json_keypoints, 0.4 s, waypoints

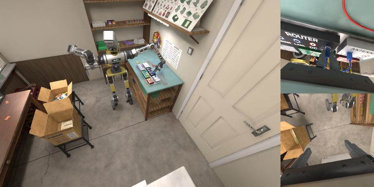R 370 -283 1192, 0 0 -100, 0 100 0, 110. L 187 534 871, -1 -66 -75, 100 -1 0, 14. Base. Camera 1380 -213 1882, -62 27 -73, 38 92 2
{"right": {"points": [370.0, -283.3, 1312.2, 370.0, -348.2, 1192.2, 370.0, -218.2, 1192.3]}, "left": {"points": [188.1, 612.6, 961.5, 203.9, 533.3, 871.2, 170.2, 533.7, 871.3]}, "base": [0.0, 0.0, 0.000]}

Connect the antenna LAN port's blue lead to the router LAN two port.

{"right": {"points": [369.3, -283.4, 1311.7, 369.3, -348.4, 1191.7, 369.3, -218.4, 1191.7]}, "left": {"points": [187.6, 611.7, 947.0, 197.1, 533.4, 856.0, 177.1, 533.6, 855.9]}, "base": [-0.2, 0.0, 0.000]}
